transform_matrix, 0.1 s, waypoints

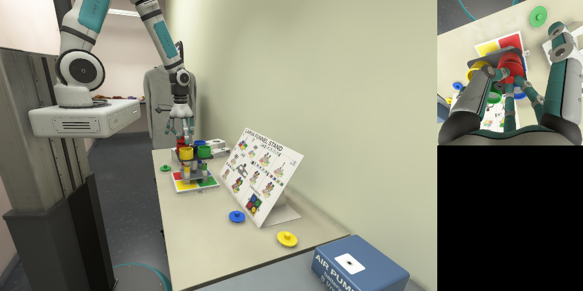R 340 207 215, 0 0 -100, 81 58 0, 14, tips 0 -14 146, 93 -30 143, 9 11 147, -10 12 147, -94 -31 143. Base. Camera 442 -684 473, 7 94 -32, 100 -7 2
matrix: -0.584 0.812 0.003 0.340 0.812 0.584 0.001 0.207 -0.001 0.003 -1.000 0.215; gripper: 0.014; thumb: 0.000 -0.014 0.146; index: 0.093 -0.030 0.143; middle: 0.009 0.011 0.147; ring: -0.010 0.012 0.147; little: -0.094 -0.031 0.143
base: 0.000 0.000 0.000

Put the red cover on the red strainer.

matrix: -0.583 0.813 0.003 0.341 0.813 0.583 0.003 0.207 0.001 0.004 -1.000 0.206; gripper: 0.001; thumb: 0.000 -0.009 0.143; index: 0.095 -0.030 0.142; middle: 0.003 0.007 0.144; ring: -0.005 0.008 0.144; little: -0.093 -0.031 0.143
